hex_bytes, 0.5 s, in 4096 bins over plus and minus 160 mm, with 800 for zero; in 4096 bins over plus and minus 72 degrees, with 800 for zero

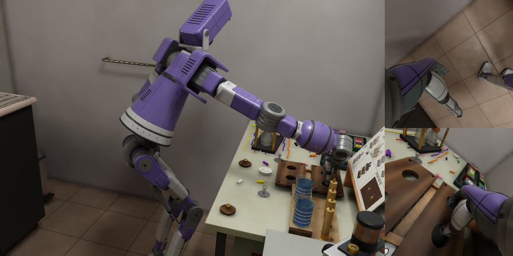R 606 721 1316, 0 100 0, 29 0 96, 57, tips 15 9 124, 24 80 125, 6 83 125, -10 40 66. L -199 1027 1923, -25 59 -76, -7 -80 -60, 96, tips 15 12 123, 21 -106 124, 4 -106 125, -13 -107 122. Base. Camera 1512, 2 37 93, 100 -5 0

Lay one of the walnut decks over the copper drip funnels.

8008008008008008009E880E8EF7EB7F37957F580279E7E98008017E7800800800800800800000800800800800800800800800800800800800800800800
